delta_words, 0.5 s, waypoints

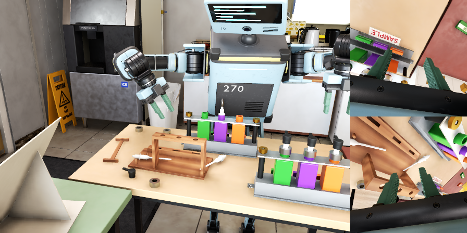R -33 379 1093, 50 87 -1, 70 -39 60, 39. L 537 326 961, 0 100 0, 99 0 -12, 62. Base. Camera 576, 0 34 94, 100 0 0

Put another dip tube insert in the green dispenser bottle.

R left 127 down 55 near 18 tipnear 20 ccw 27 tipright 12 L right 0 B500500500
